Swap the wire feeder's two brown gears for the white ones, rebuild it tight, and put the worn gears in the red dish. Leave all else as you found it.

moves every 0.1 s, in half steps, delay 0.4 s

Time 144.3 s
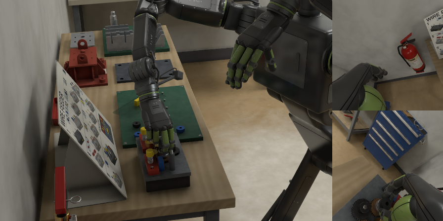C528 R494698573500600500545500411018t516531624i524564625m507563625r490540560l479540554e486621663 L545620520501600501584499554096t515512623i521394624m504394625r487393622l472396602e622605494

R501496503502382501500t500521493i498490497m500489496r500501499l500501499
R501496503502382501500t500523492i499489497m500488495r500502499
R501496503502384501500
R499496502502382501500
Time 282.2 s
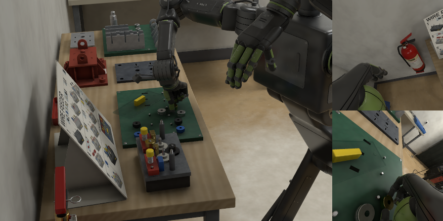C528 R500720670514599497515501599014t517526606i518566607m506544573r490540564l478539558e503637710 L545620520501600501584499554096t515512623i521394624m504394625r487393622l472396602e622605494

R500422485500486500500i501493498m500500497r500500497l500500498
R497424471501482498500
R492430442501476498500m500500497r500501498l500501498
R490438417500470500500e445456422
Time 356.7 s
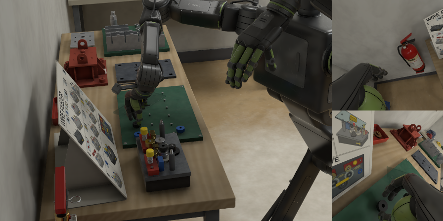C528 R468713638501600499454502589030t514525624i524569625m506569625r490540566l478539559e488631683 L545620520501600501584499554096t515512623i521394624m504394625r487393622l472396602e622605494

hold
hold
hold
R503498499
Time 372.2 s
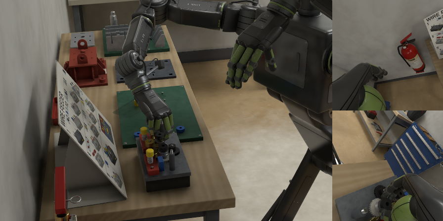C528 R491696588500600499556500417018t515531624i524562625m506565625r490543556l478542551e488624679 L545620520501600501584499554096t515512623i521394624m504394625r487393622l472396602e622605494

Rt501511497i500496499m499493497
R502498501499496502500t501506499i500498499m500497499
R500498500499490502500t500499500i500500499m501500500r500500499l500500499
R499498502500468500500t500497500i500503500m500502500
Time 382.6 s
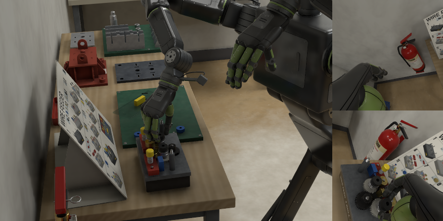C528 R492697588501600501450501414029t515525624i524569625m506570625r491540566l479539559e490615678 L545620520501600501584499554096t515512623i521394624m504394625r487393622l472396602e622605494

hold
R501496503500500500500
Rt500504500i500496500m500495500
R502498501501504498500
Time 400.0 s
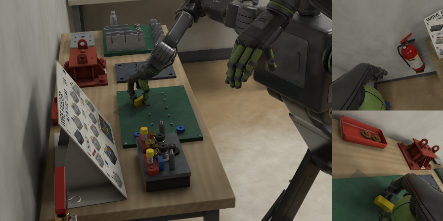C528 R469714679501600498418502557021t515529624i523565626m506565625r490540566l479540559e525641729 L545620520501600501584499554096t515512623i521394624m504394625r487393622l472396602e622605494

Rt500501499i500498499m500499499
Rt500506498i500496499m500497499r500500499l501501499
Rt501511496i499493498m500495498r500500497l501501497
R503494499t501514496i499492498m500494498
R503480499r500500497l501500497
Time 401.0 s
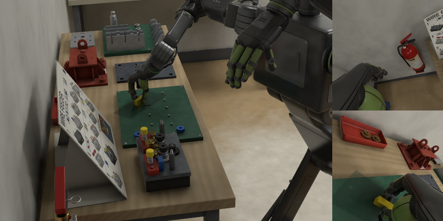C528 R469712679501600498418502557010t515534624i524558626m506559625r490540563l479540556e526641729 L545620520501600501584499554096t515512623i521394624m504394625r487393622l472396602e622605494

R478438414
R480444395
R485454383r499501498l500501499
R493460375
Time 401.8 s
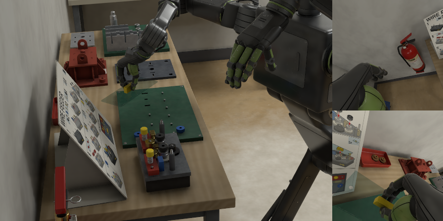C528 R463688650500600499418501557010t515534624i524558626m507558625r490542557l478541552e500630707 L545620520501600501584499554096t515512623i521394624m504394625r487393622l472396602e622605494

R543488390498460499500e476480420
R551490393500452500500e482482427
R557494398499450502500
R565496400499448502500
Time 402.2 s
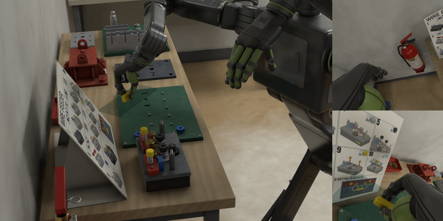C528 R466684624501600500414501550010t515534624i524558626m507558625r490542556l478542551e489625685 L545620520501600501584499554096t515512623i521394624m504394625r487393622l472396602e622605494

R570498408498450499500
R573500416498452499500
R564504432500462500500
R554506447500474500500
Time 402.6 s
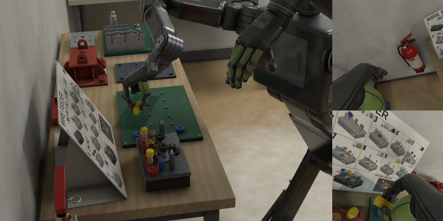C528 R477683601500600500402500518010t515534624i524558626m507558625r490543556l478542551e486622669 L545620520501600501584499554096t515512623i521394624m504394625r487393622l472396602e622605494

R538508467498484499500
R524510480498490499500
R512508492
R504502500500498500500
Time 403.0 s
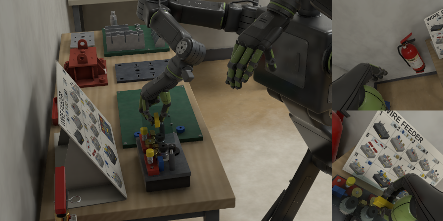C528 R491684585500600501401500487010t515534624i524558626m507558625r490543556l478542551e486622656 L545620520501600501584499554096t515512623i521394624m504394625r487393622l472396602e622605494

hold
hold
Rt503513496i498492497
hold
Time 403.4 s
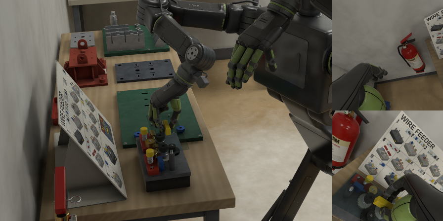C528 R496686580501600501402501481010t515534624i524558626m507558625r490543556l478542551e486623652 L545620520501600501584499554096t515512623i521394624m504394625r487393622l472396602e622605494

R500498504
R499498506
hold
hold
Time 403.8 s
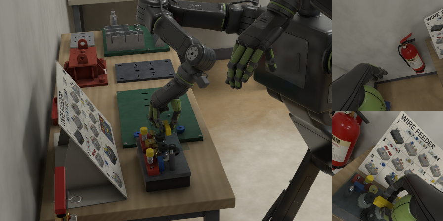C528 R496686580501600501402501480010t516534624i524558625m507558625r490543556l478542551e486623652 L545620520501600501584499554096t515512623i521394624m504394625r487393622l472396602e622605494

hold
R500498504496500500500
R500500504493502501500
R500502504
R500504504
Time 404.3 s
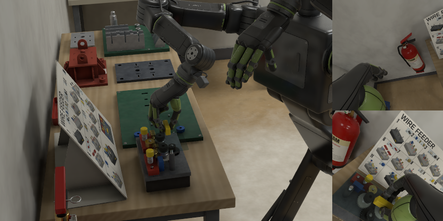C528 R496686581501600501402501480010t516534624i524558625m507558625r490543556l478542551e486623653 L545620520501600501584499554096t515512623i521394624m504394625r487393622l472396602e622605494

R501508503
R501510503
R499510502
R501510503
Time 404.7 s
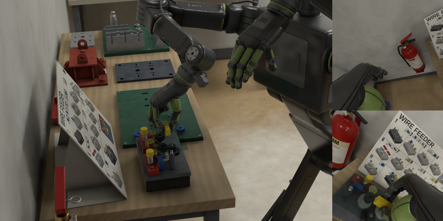C528 R496687581500600498402500481010t516534624i524558625m507558625r490543556l478542551e485624654 L545620520501600501584499554096t515512623i521394624m504394625r487393622l472396602e622605494

R501508503
R502506501
hold
hold
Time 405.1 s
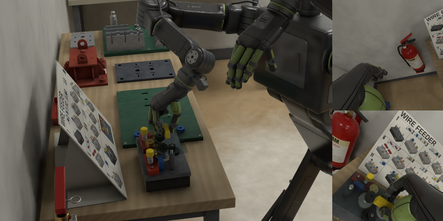C528 R495690581500600498402500481010t516534624i524558625m507558625r490543556l478542551e485625654 L545620520501600501584499554096t515512623i521394624m504394625r487393622l472396602e622605494

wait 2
R501498503t501507498i499496499m499497499
Rt499500500i500499500m500499500
Rt500498500i500502500m500502500
Rt500496500i500504500m501504500
Rt500491500i500512500m500511500r500499502l500499501
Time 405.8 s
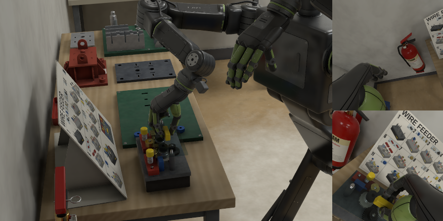C528 R495691581500600498402500481010t516534624i524558625m507558625r490543556l478542551e485626654 L545620520501600501584499554096t515512623i521394624m504394625r487393622l472396602e622605494

Rt500491500r500497503l501498505
Rt500495500i500507500r500498506l500499503
R501498503r500499504l501498505
Rr500500503l500500503
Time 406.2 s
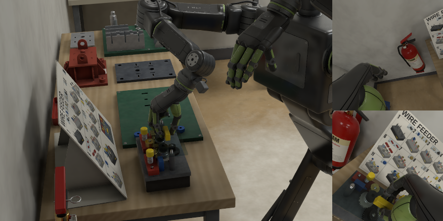C528 R495691581500600498402500481016t516530624i524561626m507561625r490543556l478542551e485626654 L545620520501600501584499554096t515512623i521394624m504394625r487393622l472396602e622605494

Rr500500502l500500503
R501488503r500500502l500500502
R501472503r500500502
R500460504r500500502
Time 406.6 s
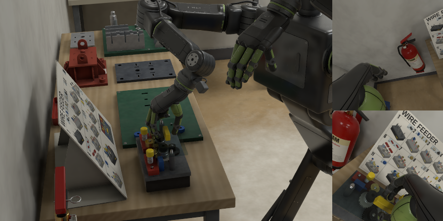C528 R495691581500600498402500481032t515524624i524570626m507570625r490540562l478540556e485626654 L545620520501600501584499554096t515512623i521394624m504394625r487393622l472396602e622605494

R499458506500504500500r500500502l501500501
R492464518500510500500
R482476536500516500500e503482529
R470488555500526500500l500499501
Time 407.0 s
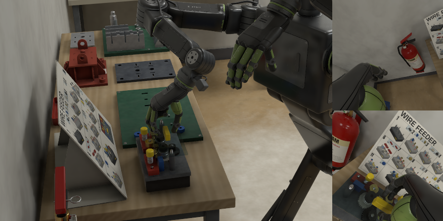C528 R495687581500600497402500481032t515524624i524570626m507570625r490540564l478540558e485624655 L545620520501600501584499554096t515512623i521394624m504394625r487393622l472396602e622605494

R461496570500536500500
R451504583501548498500
R445514596501560498500
R444528598501566498500e506502551
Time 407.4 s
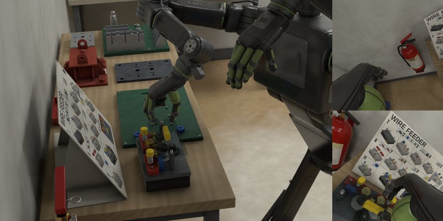C528 R492681586500600498401499490032t515524624i524570626m507570625r490540566l479540559e486620660 L545620520501600501584499554096t515512623i521394624m504394625r487393622l472396602e622605494

R447544592501568498500e506504537
R454558576503564499500
R466574559503556499500
R478576541503546499500
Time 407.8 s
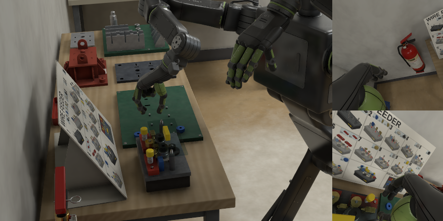C528 R481683604500600498404501528032t515524624i524570626m507570625r490540566l479539560e487622673 L545620520501600501584499554096t515512623i521394624m504394625r487393622l472396602e622605494

R488572523500536500500
R495558511500524500500
R500544504500512500500
R502526501500506500500
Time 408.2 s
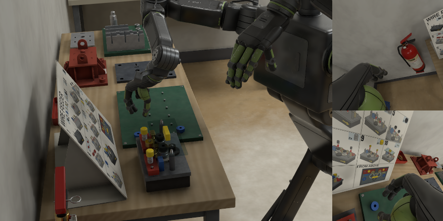C528 R472697619501600499426502567032t515524624i524570626m507570625r490540566l479539560e486629675 L545620520501600501584499554096t515512623i521394624m504394625r487393622l472396602e622605494

R502510501
R502500501
hold
hold
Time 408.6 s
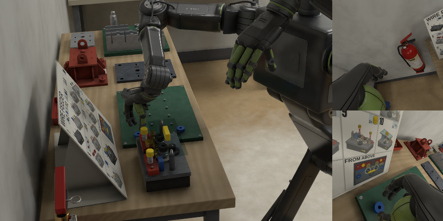C528 R471709621501600499437502578032t515524624i524570626m507570625r490540566l479539560e485634673 L545620520501600501584499554096t515512623i521394624m504394625r487393622l472396602e622605494

R502510501
R502522501
R504528502
R502522501501500503500
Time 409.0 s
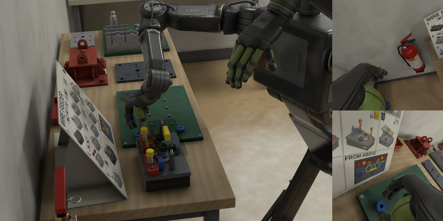C528 R471710621501600499438502578032t515524624i524570626m507570625r490540566l479539560e485634673 L545620520501600501584499554096t515512623i521394624m504394625r487393622l472396602e622605494

R502512501
hold
hold
R501498503
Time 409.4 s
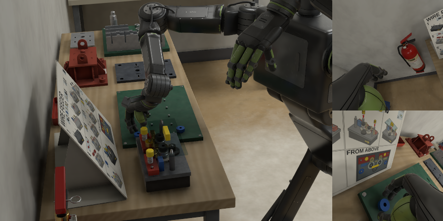C528 R471715621501600499438501578032t515524624i524570626m507570625r490540566l479539560e485637671 L545620520501600501584499554096t515512623i521394624m504394625r487393622l472396602e622605494

Rt500505500i500494500m500495500
hold
Ri500494499m500495500
Rt500503499i500496499
Rt501516495i499491497m499493497r500501498l500501498
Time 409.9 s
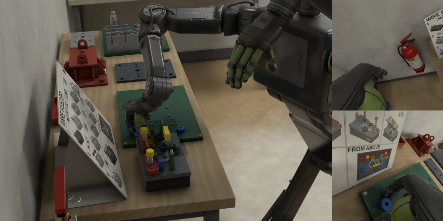C528 R471716621500600499438501578031t515524624i524570626m507570625r490540566l479539560e485637671 L545620520501600501584499554096t515512623i521394624m504394625r487393622l472396602e622605494

Rt502527490i498487495m499487494r500500497l501500497
R502496501t503529489i498486495m499486494r500500497l501501497
R502484501r500500497l501501497
R500468500t502526490r500500497
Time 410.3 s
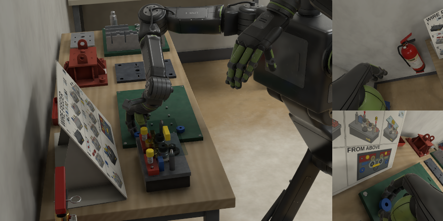C528 R471716621500600499438501578021t516528624i524563625m507565625r490540566l478539560e485637671 L545620520501600501584499554096t515512623i521394624m504394625r487393622l472396602e622605494

R502448501500494500500t502522492i498489497m499488495r500500497l500500498
R503432499500484500500t501519493i498491497m500490496r500500497l500500498
R509422489500470500500t501515495i498492498m500492497l500500498e506454516
R515420476501456498500t500512497i498494498m500494498r500501497l500501498
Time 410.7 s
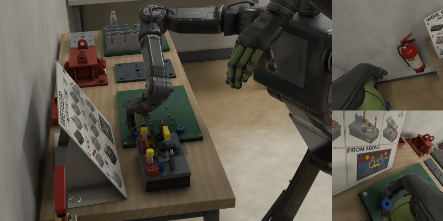C528 R471714621500600499438501578017t516531624i524561624m506564625r490540562l479540556e485636672 L545620520501600501584499554096t515512623i521394624m504394625r487393622l472396602e622605494

R524424456501442498500t500510497i499495498m500495498l500501498
R530432437500432500500t500508498i499495499l500501498
R539444419501420503500t501508498i499496499r500501499
R546454404502410501500t501510498
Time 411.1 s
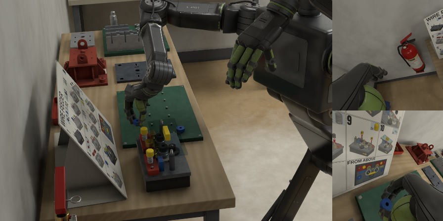C528 R472699619500600499426501567018t516531624i524562625m506564625r490540559l479540553e486627676 L545620520501600501584499554096t515512623i521394624m504394625r487393622l472396602e622605494

R551464398500404500500r499502499
R553474392500400500500t501510498
R554484390500400500500e499488467
R551490391498406499500t500508498m500496499
